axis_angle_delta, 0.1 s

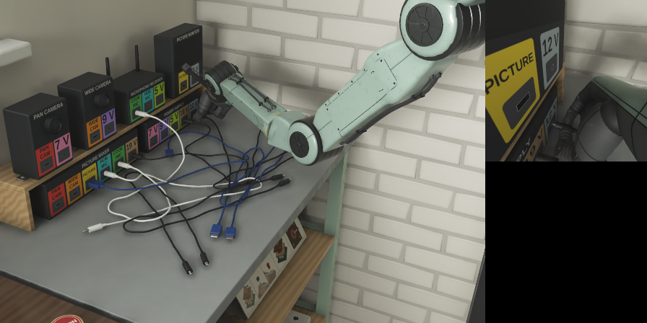R 759 -384 18, 52 -1 -85, -2 -100 0, 0, tips 23 42 128, 25 66 131, 8 53 77, -14 51 68. Base. Camera -47 1004 707, 39 -80 -46, -90 -45 2

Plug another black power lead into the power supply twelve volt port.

position: 0.3 -0.1 0.1; rotation: 0.01 0.00 -1.00 1.0; gripper: 0.0; thumb: 0.5 2.9 -1.8; index: 0.7 -2.7 -2.0; middle: 0.0 0.1 -0.1; ring: 0.0 0.0 0.0
base: 0.0 0.0 0.0
